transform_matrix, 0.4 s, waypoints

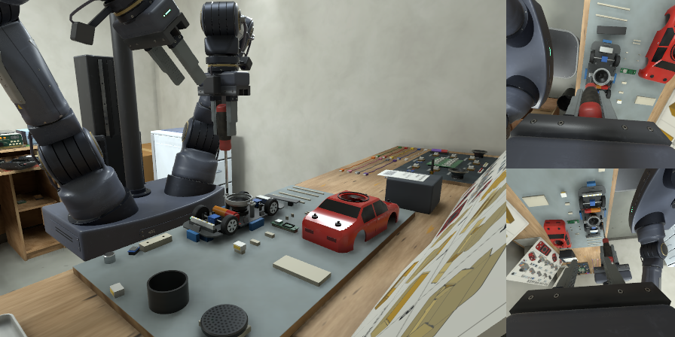R 425 -136 323, 1 67 -74, -100 1 0, 48. L 366 7 216, 0 1 -100, 100 6 0, 29. Base. Camera 882 -495 298, -64 74 -23, 76 65 -1
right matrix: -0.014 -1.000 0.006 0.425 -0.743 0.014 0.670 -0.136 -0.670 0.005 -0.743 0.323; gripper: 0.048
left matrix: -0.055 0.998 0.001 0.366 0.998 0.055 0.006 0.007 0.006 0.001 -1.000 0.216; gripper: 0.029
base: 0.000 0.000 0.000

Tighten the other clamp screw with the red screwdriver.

right matrix: -0.013 -1.000 0.007 0.426 -0.741 0.014 0.672 -0.136 -0.672 0.004 -0.741 0.323
left matrix: 0.745 0.668 0.001 0.368 0.668 -0.745 -0.001 0.008 0.000 0.001 -1.000 0.214; gripper: 0.000
base: 0.000 0.000 -0.001
